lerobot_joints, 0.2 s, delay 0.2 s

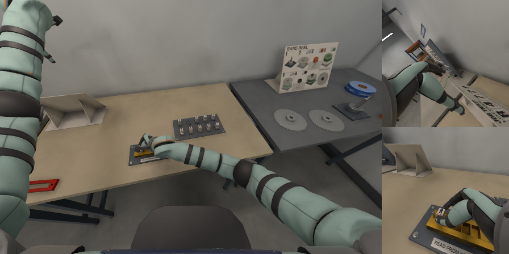R joints 49 0 -61 82 31 -59 104, 410 239 915, -14 67 -73, 98 18 -2, 7, tips 13 24 104, 13 49 105, 6 38 53. L joints 77 50 -13 46 31 -116 105, 614 581 1231, 19 29 -94, -6 -95 -31, 81, tips 13 10 103, 18 -89 104, 3 -89 105. Torso joints 304. Base. Head 0 47. Camera 108 3 1428, 64 0 -77, 0 -100 0
{"right_j1.pos": 49.1, "right_j2.pos": -0.1, "right_j3.pos": -60.9, "right_j4.pos": 82.2, "right_j5.pos": 30.8, "right_j6.pos": -58.8, "right_j7.pos": 104.5, "right_grip.pos": 9, "right_thumb_x.pos": 13.2, "right_thumb_y.pos": 24.0, "right_thumb_z.pos": 104.2, "right_index_x.pos": 13.4, "right_index_y.pos": 49.5, "right_index_z.pos": 105.5, "right_middle_x.pos": 5.5, "right_middle_y.pos": 37.7, "right_middle_z.pos": 53.0, "left_j1.pos": 76.9, "left_j2.pos": 49.9, "left_j3.pos": -13.0, "left_j4.pos": 46.0, "left_j5.pos": 30.8, "left_j6.pos": -116.0, "left_j7.pos": 104.7, "left_grip.pos": 100, "left_thumb_x.pos": 12.7, "left_thumb_y.pos": 10.3, "left_thumb_z.pos": 103.3, "left_index_x.pos": 17.8, "left_index_y.pos": -89.0, "left_index_z.pos": 104.3, "left_middle_x.pos": 3.4, "left_middle_y.pos": -89.5, "left_middle_z.pos": 105.3, "t1.pos": 304.1, "forward.pos": 0.0, "left.pos": 0.0, "turn_left.pos": 0.0, "pan.pos": 0.1, "tilt.pos": 46.5}

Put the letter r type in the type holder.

{"right_j1.pos": 48.4, "right_j2.pos": -0.3, "right_j3.pos": -61.5, "right_j4.pos": 80.8, "right_j5.pos": 29.6, "right_j6.pos": -56.8, "right_j7.pos": 103.9, "right_grip.pos": 0, "right_thumb_x.pos": 13.7, "right_thumb_y.pos": 34.7, "right_thumb_z.pos": 101.1, "right_index_x.pos": 14.9, "right_index_y.pos": 39.6, "right_index_z.pos": 102.0, "right_middle_x.pos": 5.5, "right_middle_y.pos": 37.7, "right_middle_z.pos": 52.9, "left_j1.pos": 76.9, "left_j2.pos": 49.9, "left_j3.pos": -13.0, "left_j4.pos": 46.0, "left_j5.pos": 30.8, "left_j6.pos": -116.0, "left_j7.pos": 104.7, "left_grip.pos": 100, "left_thumb_x.pos": 12.7, "left_thumb_y.pos": 10.2, "left_thumb_z.pos": 103.3, "left_index_x.pos": 17.8, "left_index_y.pos": -89.0, "left_index_z.pos": 104.3, "left_middle_x.pos": 3.4, "left_middle_y.pos": -89.4, "left_middle_z.pos": 105.3, "t1.pos": 304.1, "forward.pos": 0.0, "left.pos": 0.0, "turn_left.pos": 0.0, "pan.pos": 0.2, "tilt.pos": 46.5}
